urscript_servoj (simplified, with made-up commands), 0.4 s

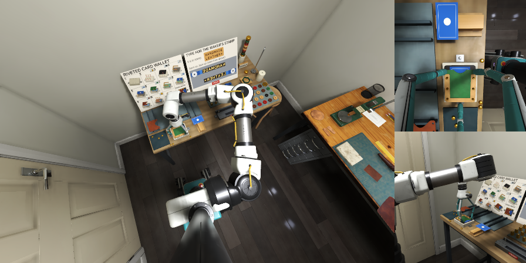R joints 107 24 -109 97 -82 79 95, 496 -20 41, 0 -7 -100, -91 42 -3, 97, tips 0 -45 200, 38 22 200, -65 37 199. Torso joints 289. Camera 107 -22 968, 34 -11 -93, -30 -95 0
servoj([1.8659, 0.4226, -1.9031, 1.6938, -1.4394, 1.3723, 1.6581])
rq_move(114)
set_thumb([0.000, -0.045, 0.200])
set_index([0.038, 0.022, 0.200])
set_middle([-0.065, 0.037, 0.199])
set_torso([0.289])

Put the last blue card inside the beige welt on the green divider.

servoj([1.8832, 0.4723, -1.8966, 1.7095, -1.4311, 1.3857, 1.6233])
rq_move(111)
set_middle([-0.068, 0.039, 0.200])
